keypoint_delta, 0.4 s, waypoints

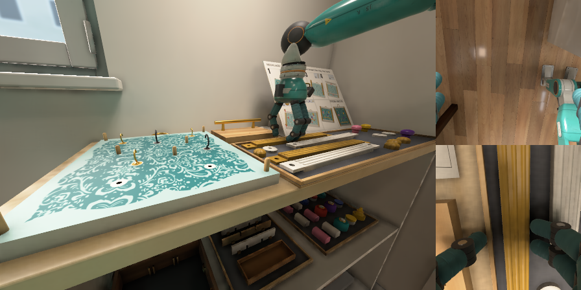R 193 93 416, 0 100 0, 40 0 -92, 44, tips 0 -31 146, 12 30 146, -12 30 146. L -457 -32 -27, -6 100 -4, 91 8 41, 126, tips 0 75 145, 12 -74 147, -12 -74 147. Base. Head -23 17. Camera 923, 0 30 96, 100 0 0

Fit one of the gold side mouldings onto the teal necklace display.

R503500491504501491497501508t500505500i500497500m500497500 L500500500496500498504500502 B500500500 E501500
